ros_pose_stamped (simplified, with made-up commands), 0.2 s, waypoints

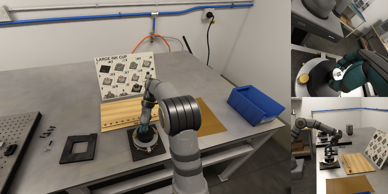R 414 25 108, 0 0 -100, -77 64 0, 26, tips 13 21 104, 20 59 105, 5 60 105. Base. Camera 21 136 660, 73 -21 -65, -27 -96 0
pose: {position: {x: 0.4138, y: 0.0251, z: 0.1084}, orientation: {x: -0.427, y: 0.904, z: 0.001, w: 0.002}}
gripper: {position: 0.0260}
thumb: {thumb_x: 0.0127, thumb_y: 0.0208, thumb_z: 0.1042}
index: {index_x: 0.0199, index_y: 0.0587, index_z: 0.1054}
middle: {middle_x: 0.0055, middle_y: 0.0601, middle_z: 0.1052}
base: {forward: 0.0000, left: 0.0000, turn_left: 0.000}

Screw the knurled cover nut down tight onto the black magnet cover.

pose: {position: {x: 0.4142, y: 0.0250, z: 0.1083}, orientation: {x: -0.426, y: 0.905, z: 0.001, w: 0.002}}
gripper: {position: 0.0073}
thumb: {thumb_x: 0.0141, thumb_y: 0.0401, thumb_z: 0.0988}
index: {index_x: 0.0189, index_y: 0.0478, index_z: 0.1030}
middle: {middle_x: 0.0049, middle_y: 0.0482, middle_z: 0.1017}
base: {forward: 0.0001, left: 0.0000, turn_left: 0.000}
